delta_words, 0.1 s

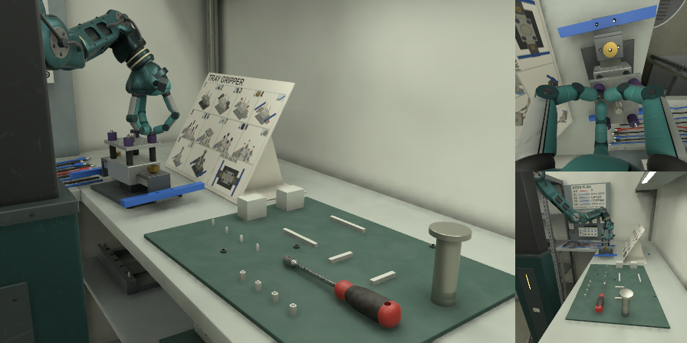R -247 213 1137, -1 100 -1, -100 -1 -2, 13, tips 0 -15 136, 12 7 137, -14 8 137. Base. Camera 361, 0 26 97, 100 0 0

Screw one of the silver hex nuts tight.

R right 1 ccw 29 open 1t500500500i501500500m500500500 B500500500
